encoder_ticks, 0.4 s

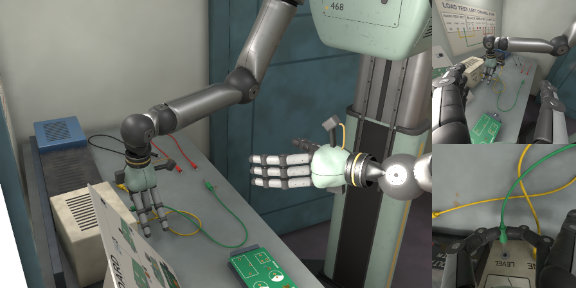R joints 23 5 -4 71 -10 -94 -68, 590 -271 40, -1 -12 -99, 18 98 -12, 6, tips 0 -15 128, 23 103 129, 0 9 131, -23 102 130. L joints 7 37 -12 107 -63 19 119, 463 66 283, 15 -97 -17, -99 -15 0, 126, tips 0 76 145, 23 -74 147, 0 -74 147, -23 -74 147. Torso joints 829. Base. Camera 1062 538 691, -60 -66 -45, -74 67 0
2304,2107,2007,2853,1932,980,1274,6,0,-15,128,23,103,129,0,9,131,-23,102,130,2127,2467,1909,3268,1329,2260,3398,126,0,76,145,23,-74,147,0,-74,147,-23,-74,147,829,0,0,2048

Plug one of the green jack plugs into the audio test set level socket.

2320,2097,2041,2832,1919,995,1253,0,0,1,118,23,103,129,0,-16,111,-23,102,130,2127,2467,1909,3269,1329,2260,3398,126,0,76,145,23,-74,147,0,-74,147,-23,-74,147,829,0,0,2048
